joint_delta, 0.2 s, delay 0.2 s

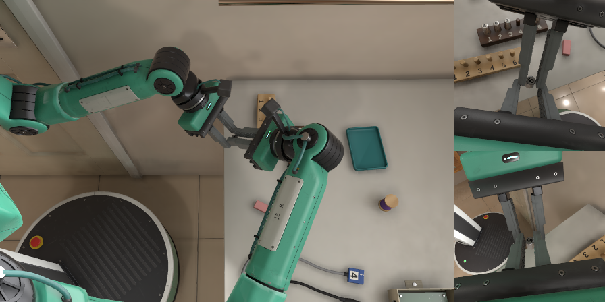R joints 25 33 -26 93 -89 93 -79, 518 -169 104, -25 75 -62, 94 33 1, 14. L joints 19 -6 -39 99 24 -82 155, 511 -152 90, 21 -57 -79, -94 -34 0, 28. Torso joints 719. Camera 270 -414 870, 25 28 -92, 74 -67 0

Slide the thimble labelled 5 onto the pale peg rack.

R500500500499501500500495 L500500500500500499500482
